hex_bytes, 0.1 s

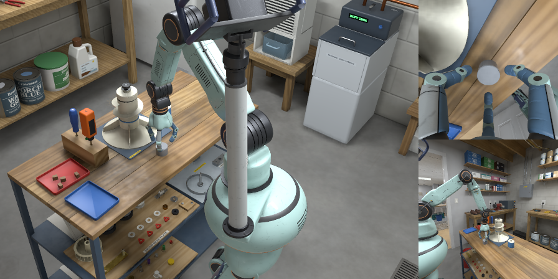R -148 1208 1478, 0 100 0, 84 0 -55, 68, tips 0 -42 147, 36 21 147, -36 21 147. Base. Camera 2045, 2 63 78, 100 -3 0

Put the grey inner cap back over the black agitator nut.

7F880C868800800800862800800800800800800800800800800800800
